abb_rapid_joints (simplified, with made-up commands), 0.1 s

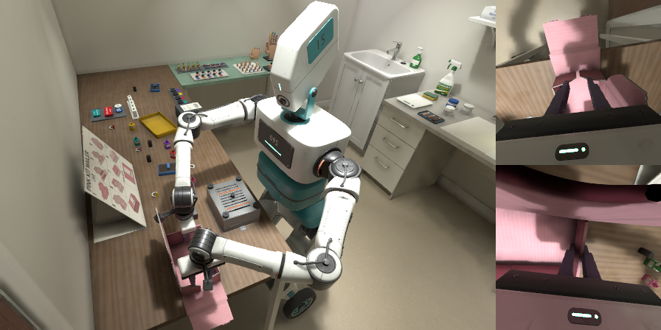R joints 90 5 -107 72 -88 84 -106, 486 -36 30, -2 -18 -98, -12 -98 18, 17. L joints 75 40 -76 86 -93 86 -51, 515 176 71, -1 -19 -98, 99 -11 1, 44. Torso joints 308. Base. Camera 675 640 953, -43 -64 -64, -85 52 5
T_ROB_R: MoveAbsJ [89.7,4.6,-106.8,72.0,-87.9,84.0,-105.6], v10, fine, tool0;
T_ROB_R: g_MoveTo 16.7;
T_ROB_L: MoveAbsJ [75.0,39.6,-76.4,86.3,-93.3,85.9,-51.2], v10, fine, tool0;
T_ROB_L: g_MoveTo 44.1;
Set_torso [308.0];
Set_base [0.0,0.0,0.0];

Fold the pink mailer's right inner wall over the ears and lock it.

T_ROB_R: MoveAbsJ [89.2,3.9,-107.2,70.9,-88.1,84.1,-105.8], v50, fine, tool0;
T_ROB_R: g_MoveTo 13.7;
T_ROB_L: MoveAbsJ [74.4,39.2,-76.8,85.5,-93.4,85.4,-51.8], v60, fine, tool0;
T_ROB_L: g_MoveTo 45.6;
Set_base [0.0,-0.1,0.0];
